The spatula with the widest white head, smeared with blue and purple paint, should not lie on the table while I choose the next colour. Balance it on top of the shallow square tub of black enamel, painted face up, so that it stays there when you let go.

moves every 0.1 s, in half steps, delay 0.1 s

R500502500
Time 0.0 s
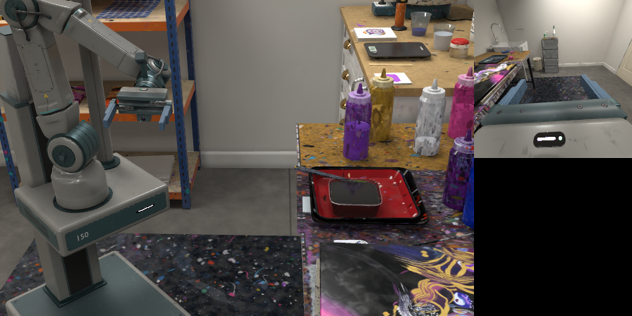C528 R441626533492512401400496508110e370577604

R512506496500496500500
R528510490500490500500
R553518480503482499500
R578524473504474500500
R597530468507466499500
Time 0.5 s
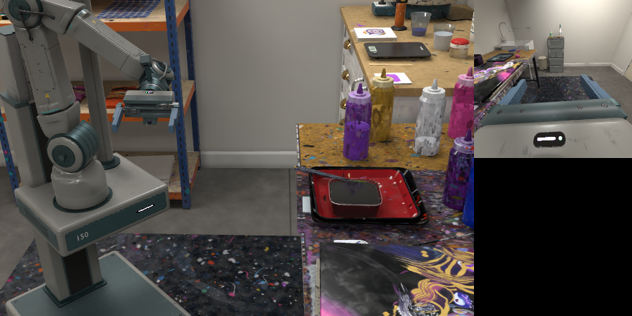C528 R451629530503514401400496497110e375577603

R605532464509462499487
R607532465511460500500
R608534466513460501488
R608534467512462503500
R605534469512462503489
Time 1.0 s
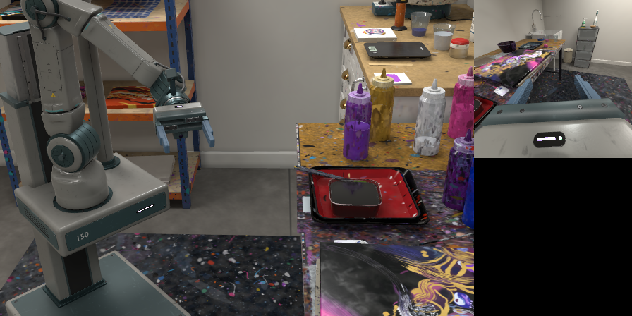C528 R477636521533522408406497465087e388576599

R605534469513462505500
R603534468515462506489
R602534470515462506500
R600534471514462508489
R599534473513462510500
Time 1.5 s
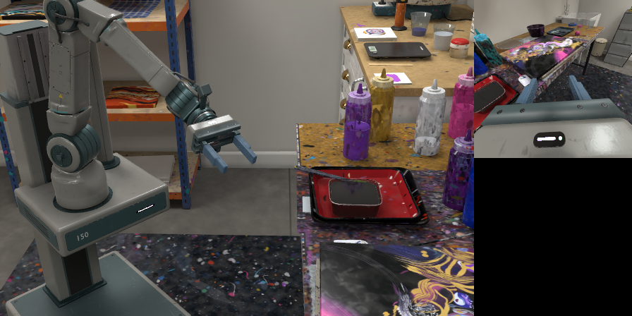C528 R503644514558535426422498438053e403578592

R599534473513462510490
R597536474515464512500
R595538473514464514489
R594540475512464513500
R590540473512464513490
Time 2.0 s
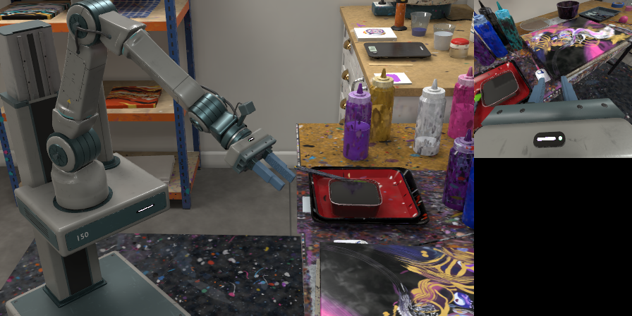C528 R527653508572549451444498417032e418585577

R589540475511464515500e557548426
R589540477510464517500e575556448
R590540484509464516500
R578544482507468516500
R562540486506474513500
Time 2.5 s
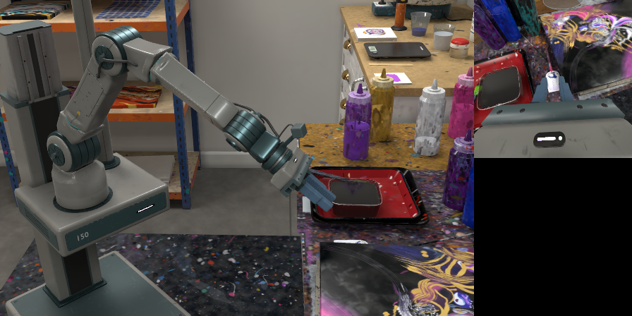C528 R548663502574563477471500404022e435599563

R544534492504480510500e551550479
R525520497501488507500e534530496
hold
hold
hold
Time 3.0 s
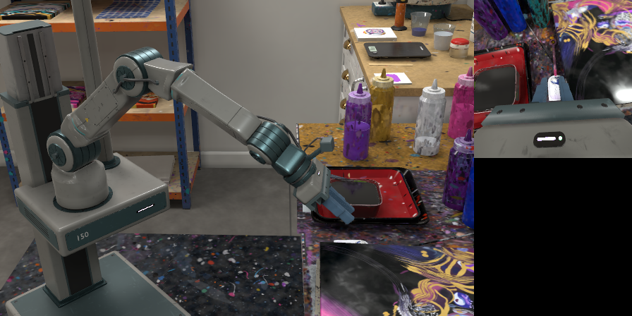C528 R554668501572568485480500402022e443607560

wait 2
R503504499
R515514495
R531528493
R548544489
R556554488
